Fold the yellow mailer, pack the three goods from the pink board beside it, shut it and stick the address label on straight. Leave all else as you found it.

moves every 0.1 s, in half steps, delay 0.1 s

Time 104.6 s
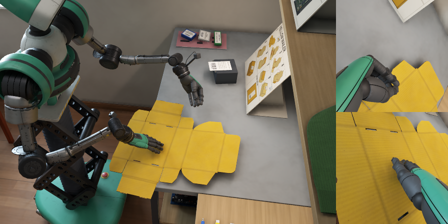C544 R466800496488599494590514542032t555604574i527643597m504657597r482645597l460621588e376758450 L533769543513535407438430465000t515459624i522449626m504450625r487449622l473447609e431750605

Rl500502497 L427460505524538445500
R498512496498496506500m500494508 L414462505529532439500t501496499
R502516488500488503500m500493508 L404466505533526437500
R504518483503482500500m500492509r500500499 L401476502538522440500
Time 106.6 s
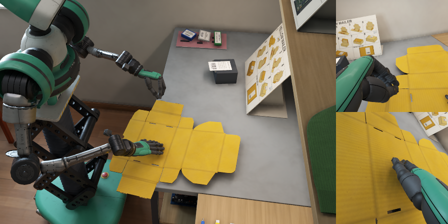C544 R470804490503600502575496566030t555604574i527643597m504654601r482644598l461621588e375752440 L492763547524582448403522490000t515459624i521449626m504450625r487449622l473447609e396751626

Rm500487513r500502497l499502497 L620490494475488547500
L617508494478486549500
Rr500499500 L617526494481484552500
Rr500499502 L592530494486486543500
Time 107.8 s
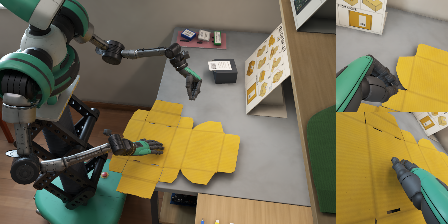C544 R470803490503600502576496565029t555604574i527643597m505651603r483644597l460621588e375752440 L528764545492571430410464474000t515459624i521448626m504449625r487448622l472445610e434747607

R437466498491506511500m500491507 L545504544470458522500t500524500i500479500m500481500r501478499
R406468496487506516500m500505496 L541502528472458521500i499486499m500488499l501490499
R387470497486506517500m500510492e430474482 L539502516472458521500i499494499m500492499r500493499l501493498
R382482497490502512500m500510491 L534508502472458521500
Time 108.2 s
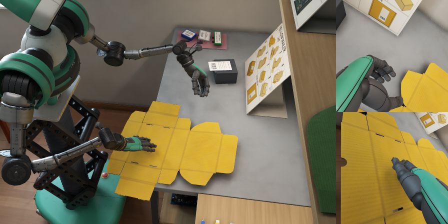C544 R459797490499600497579503561023t555604574i527643597m505641613r483644597l460621588e367750437 L537764553504555416427444460047t515485625i521422626m504424626r487421622l471421611e436747604

R389494498494494508500m500507493 L533514494472456521500r500499500
R406506496496488505500m500505495l500499501 L531524484472458521500
R426512497495486503500l500502497 L529532477472458521500
R453516501 L528538469471458523500e508500473
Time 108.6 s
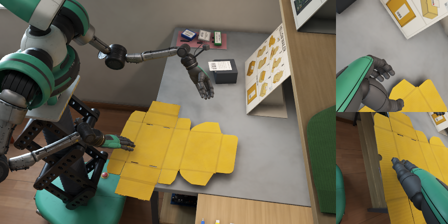C544 R436795489493599492577510563029t555604574i527643597m505652603r483644597l460620588e351740432 L545766552522540411450426454054t515488625i521419625m504419625r487418622l472416609e438747597

R472520506496500502500 L526538464472460521500e510496488
R484524510496504502500 L514526476482472513500e505496497
R490526512493506502500 L505510491493488505500
R493528512493506502500
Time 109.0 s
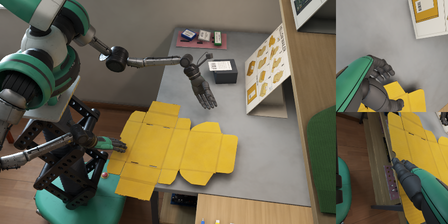C544 R429799490492599489576513564030t555604574i527643597m505654602r483644597l461621588e347738432 L550773546540529413473413459054t515488625i521419625m504419625r487418622l472416609e440746593

R494530513494506501500
R498520509 L500500500
Rm500499501
hold
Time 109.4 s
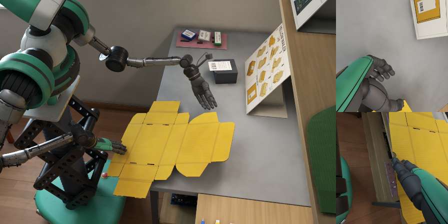C544 R428804492491599486578516561030t555604574i527643597m505654601r483644597l461621588e345741437 L550773546541529413474413459054t515488625i521419625m504419625r487418622l472416609e440746593

Rm499499501
hold
L496506486500504500500e502498504
Rm499499501 L487516462497510503500e505496504
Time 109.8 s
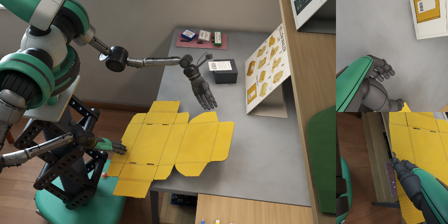C544 R428804492492599486578515561030t555604574i527643597m505654602r483644597l461621588e345741437 L550773546541529413474413459054t515488625i521419625m504419625r487418622l472416609e440746593

L484520441496512505500e509494502
L483514432496512505500e512490497
L481508431495512506500e514488496
L480502430494512508500e516486493
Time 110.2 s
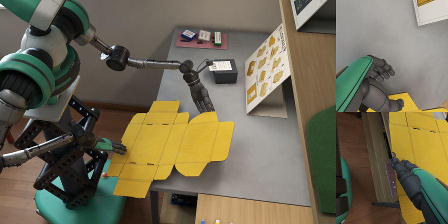C544 R428804492492599486578515561030t555604574i527643597m504653602r483644597l461621588e345741437 L547776535534528410473411462054t515488625i521419625m504419625r487418622l472416609e442745593

L485502445495510506500e513492490
Rm499499502l500499501 L493500471e506496492
Rl499502497
L500498500
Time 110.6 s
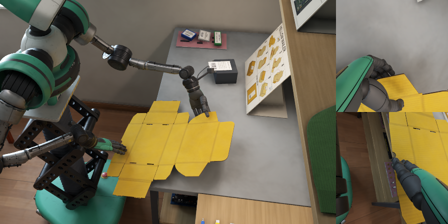C544 R428804492492599486578515561030t555604574i527643597m504654602r483644597l461620588e345741437 L544777525527526407474409467054t515488625i521419625m504419625r487418622l472416609e444743591

Rm499496503
Rm499495504 Lt500497500i500503500m500503500r500503500l500504500
Rm500498502 Lt500494500i500505500m500505500r500505500l500506500
Rm500502498 Li500505500m500505500r500505500l500506500
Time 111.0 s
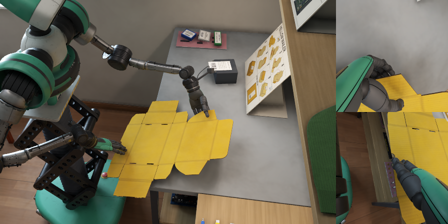C544 R428804492492599486578515561028t555604574i527643597m504650605r483644597l460621588e345741437 L544776525527526407474409467053t515487625i521419625m504419625r487419622l472417609e444743591

Rm500503496l500502497 Lt500495500i500505500m500505500r500505500l500506500
Rm500503496 Lt500496500i500505500m500505500r500505500l500506500
Lt500496500i500505500m500505500r500505500l500506500
Rm500502498 Lt500496500i500505500m500505500r500506500l500506500
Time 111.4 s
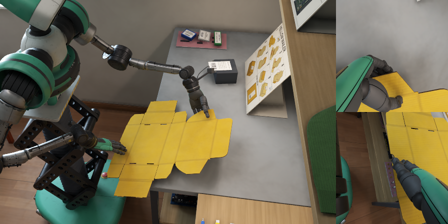C544 R428804492492599486578515561029t555604574i527643597m504652603r483644597l461620588e345741437 L544776524527526407474409467040t515481625i521426625m504426625r487425622l472426609e444743591

Lt500495500i500505500m500505500r500506500l500505500
Lt500495500i500505500m500505500r500506500l500505500
Rm499500500 Lt500495500i500505500m500505500r500506500l500505500
Lt500495500i500505500m500505500r500506500l500505500
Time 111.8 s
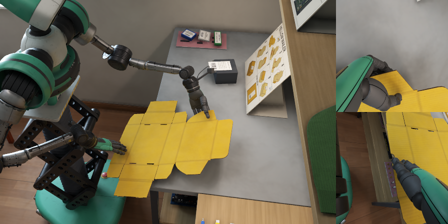C544 R428804492492599486578515561030t555604574i527643597m504654601r483644597l461620588e345741437 L544776524527526407474409467028t515476625i521432626m504433625r487433622l472432609e444743591

Rm499500501 Lt500495500i500506500m500505500r500506500l500505500
Rm500499501 Lt500495500i500506500m500505500r500506500l500505500
Rm500499501 Lt500494500i500506500m500505500r500506500l500505500
Rm500500499 Lt500494500i500506500m500505500r500506500l500505500
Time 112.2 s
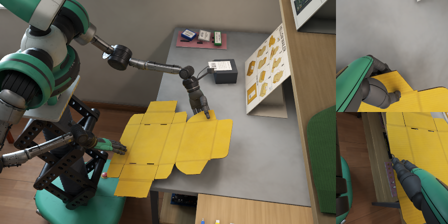C544 R428804492492599486578515561030t555604574i527643597m504654602r483644597l461620588e345741437 L544776525527526407474409467016t515470625i521439626m504439625r487440622l472439609e444743591

Rm500500501 Lt500499500i500506500m500505500r500506500l501500500
Li500506500m500505500r500505500l500498500
Li500505500m500505500l500498500
Rm500499500 Lt500495499i500502499m500500499r500504499
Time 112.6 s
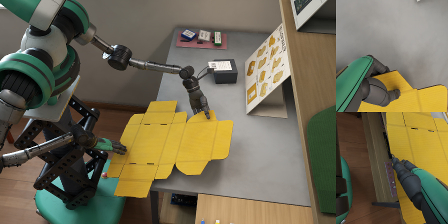C544 R428804492492599486578515561030t555604574i527643597m504654602r483644597l461621588e345741437 L544776525527526407474409467007t515467625i521446626m504445626r487448622l473441609e444743591

Lt501489497i500503498m500500499
Lt501488497r500502499
Lm500501500r501503499
Lt500492498i500502499
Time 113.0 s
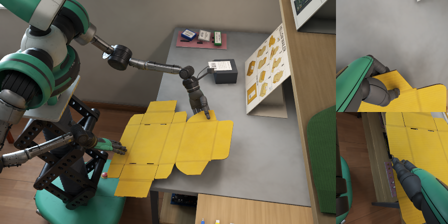C544 R428804492492599486578515561029t555604574i527643597m504652604r483644597l461621588e345741437 L544776525527526407474409467002t515465624i521449625m504446625r487449622l472440609e444743591

Rm500502497 Lt500493498i500503499r501504498
Rm500502496
Rm500502496
Rm500502495
hold
R501490498m500503494 Lt501493498
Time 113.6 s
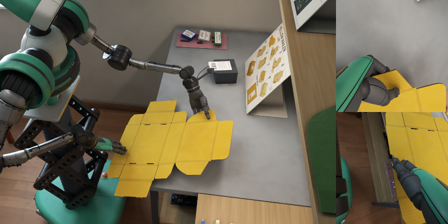C544 R428804492492599486578515561029t555604574i527643597m504653603r483644597l461621588e345741437 L544776525527526407474409467001t515464624i521449625m504447625r487449622l472440609e444743591

R504472498m500501500
R508456499 L501500506500498497500
R510450500m500498503 L502498514499496494500
R527458501499504502500l500499501 L501498524501494493500
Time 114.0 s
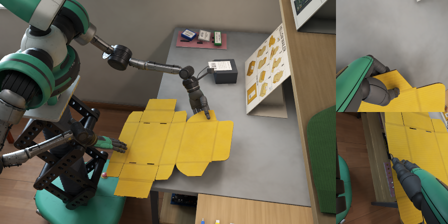C544 R429799492491599486578516561030t555604574i527643597m504655600r483644597l461621588e346741436 L544776525527526407473410467001t515464624i521449625m504447625r487449622l472440609e444743592

R556476507500512503500l499502497 L502496527501492493500
R581490514503518503500 L503500525501492493500
R591494517505520504500 L503500525501492493500
R593494518503520503500 L501500524501494493500
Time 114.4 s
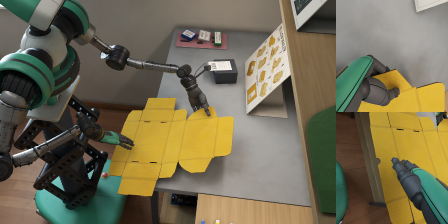C544 R439794493489599487582516555030t555604574i527643597m504653602r483644597l460620589e355748440 L545776530533525409470411465001t515464624i521449625m504447625r487449622l472440609e441745595

R594492517503522503500 L501498524502494491500
R593492518503522503500l500502497 L503498525500494490500
R593492518503520503500 L503500525500492490500
R573494515502516501500e562518544 L502500520
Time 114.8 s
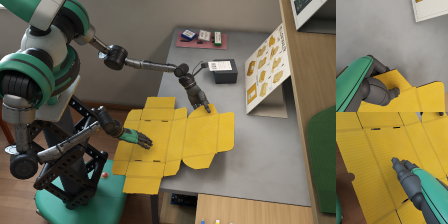C544 R458792496485598491589518543030t555604574i527643597m504653602r483644597l460621588e372757450 L545776535539523411467413463001t515464624i521448625m504447625r487450622l472440609e438747597

R539496506
R510500500501502498500
L498498499
hold
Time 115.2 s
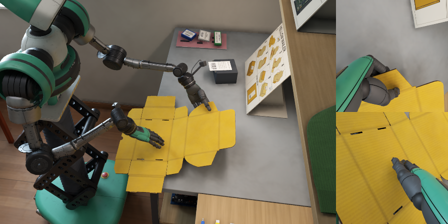C544 R468792499483598493591518537030t555604574i527643597m504653602r483644597l461620588e381760456 L546776537541522412465414463001t515464624i521448625m504447625r487450621l472440609e436748599

hold
hold
R497510500 L496500502500498500500
R494522498 L493498502
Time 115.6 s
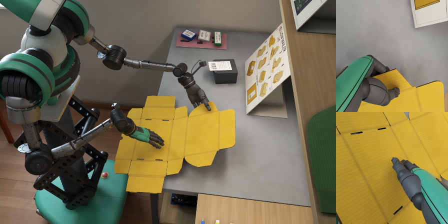C544 R468792498484598494591517537030t555604574i527643597m504653602r483644597l461620588e380759456 L546776537541522412465414463001t515464624i521448625m504447625r487450621l472440609e436748599

R494530495500498500500 L492498501500498500500
R495528496 L493500502500498500500
R495530496500498500500m500499502 L493500502
R494530498m500499502 L492494504503502497500r501504498
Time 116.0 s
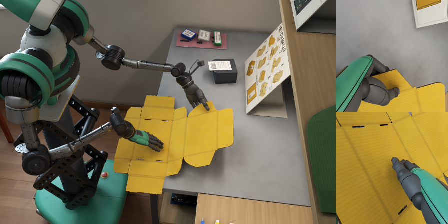C544 R467797498484599494591517538031t555604574i527643597m504655599r483644597l461620588e378759455 L544776538543522412466414462001t515464624i521449625m504447625r487449622l472440609e435749599

R496520499 L489478504512526492500i499502500
Rm501495507 L485464506523550485500r501506497
R498510499m501493508r500500501 L478456505529562477500r501505497
Rm501492509 L467454506527562473500t499494498i500502499
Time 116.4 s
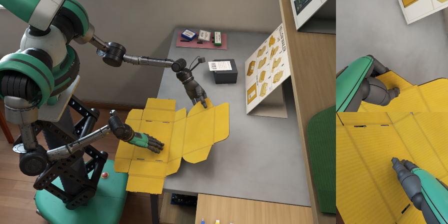C544 R466800498487599494591514538032t555604574i527644596m504658596r482645597l461621588e376759455 L541771538525528407450421463001t516463624i521449626m504447625r487447623l472440609e436747603

Rm501492509 L454454506525556466500r501506497
L443454508521550461500m500501499
Rm500493508r499500499 L427456508523542449500e452498569
R497510497498498509500m500493509 L411456508526534442500
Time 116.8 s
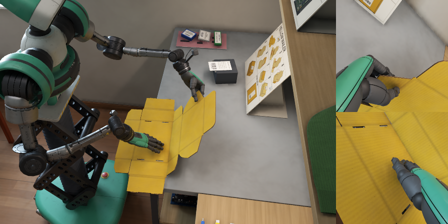C544 R466800498487599495591514539032t555604574i527643597m505657597r483645597l461621588e375759454 L530762540500540408421444476000t516462624i521448625m504446625r487446623l472440609e435744613

R499512492499492504500r499500500 L397464507530526437500
R501516486502484501500m500492510r500500501 L390472506534522435500t498496499
R505518481504480498500m500489512 L388488505542520441500
R505518481504480498500 L392502503551516449500
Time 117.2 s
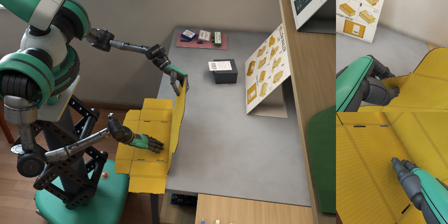C544 R467801496491600496589510545031t555604574i527643597m505657598r482646597l461621588e375758452 L510756543507558419402489484000t516463624i521448625m504447624r487447622l472440609e419743629

R505520481503482497500m500488512r500501498 L395518503558510454500
R505520481503480497500m499489512 L398530503559506458500
R505520481504480495500m499488512l500499501 L401542505550504460500
R505518481503482497500m499488512r500501499l499502497 L408552506536502462500e393502502
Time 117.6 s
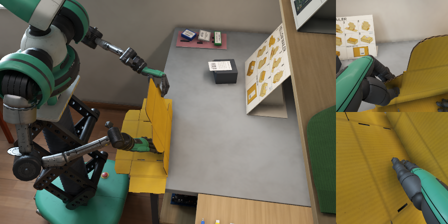C544 R469803493499600499582501558031t555604574i527643597m505655599r482644598l461621588e374756447 L489760544525580445404526494000t516463624i521448625m504447624r487448622l472440609e403743635

R504516485502488501500m499488512 L414566508525504466500e379496495
Rm498488513r500501498 L423572507517506473500
Rr500502497 L449554506511506483500t498494498
Rm498487513 L486522504503502497500
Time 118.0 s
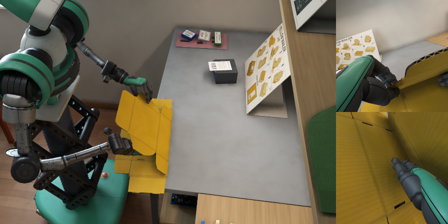C544 R470804491503600502577497563031t555604574i527643597m505655600r482645598l460621588e374754443 L474771546542580457412547503002t516463624i521446626m504446625r488449621l472440609e380743635

Rr500499500 L537476502493496515500
Rr500501499 L575440499483492530500
R498508496m498486513r500501498l500502497 L603432496479490539500
Rm498487513 L615442495478490544500i500504499r500502499
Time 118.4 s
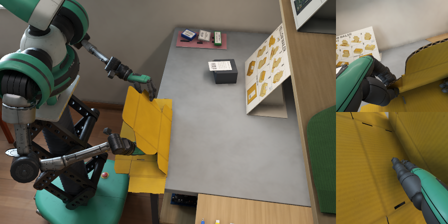C544 R470804492503600502577496563030t555604574i527643597m505654601r483644599l460621588e374754443 L481765546534581453407537498001t515463624i521448626m504447624r488450621l472440609e387743636

Rr500501498 L624456492476490545500i500503499
Rm497487513r500500499 L628468490475490547500
Rr500500501 L630482489477488548500t500495499r501502499
L628496487478486549500t501494499e620490430
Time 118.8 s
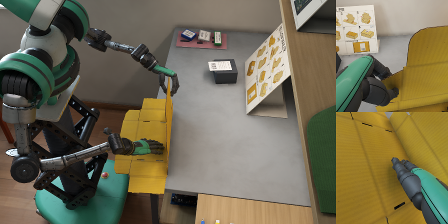C544 R470804491503600502577496563030t555604574i527643597m505654602r482645597l461620588e374754443 L505757543511581442401505489000t513463624i521448625m504447624r487449621l472440609e415744630

L627516486480484551500t502494498
Rr500500499 L617532489484484549500t503493498
Rm501486513r500501498 L576524492491488534500m500501500
L531508497
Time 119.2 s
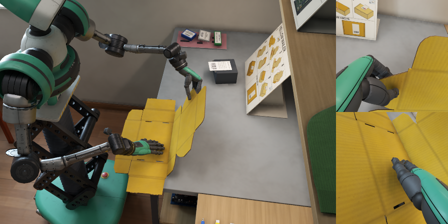C544 R470804491503600502577496563030t555604574i527643597m501654602r483644598l461620588e374754443 L528761540489573433407469482001t514464624i521449625m504447624r488449621l472440609e437742614

Rm502486513r500501498
Rm503486513 Lt503493498
hold
Rm504486513 L504500501500498500500t501496499i500501500r500501499
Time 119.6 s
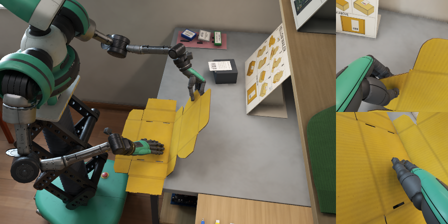C544 R470803491503600502578496563030t555604574i527643597m502653602r483643600l461620588e374754443 L529762540488573433408467481001t514464624i521449625m504448624r488448621l472440609e441740611

L506502499500498503500t499500500i500499500r500500499
Rm504487512r499502496 L506502499t500501500m500499500r500499500l500499500
Rm504487512r499503495 L506502499500500503500t500502500i500498500m500498500r500499500l500498500
Rm505487512r499503495 L506504499500500503500t500502500i500497500m500497500r500498500l500497500
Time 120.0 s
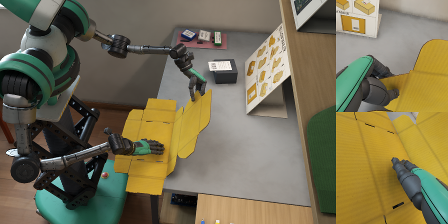C544 R471803491503600502578496563030t555604574i527643597m503653602r483643600l461621588e374754443 L530762540488573432408466480003t513466625i521448625m504447624r488447621l472440609e441740610

Rr499503495 L506504499501500506500t500502500i500497500m500496500r500497500l500496500
Rr499501498 L504504498t501507499i500488500m500490500r500492500l500492500
Rm505487513r500500499 L504504498502500504500t501512500i500486500m500485501r500487500l500490500
Rr500501498 L506500515499498502500t501516500i500485500m500486501r500483500l500487500
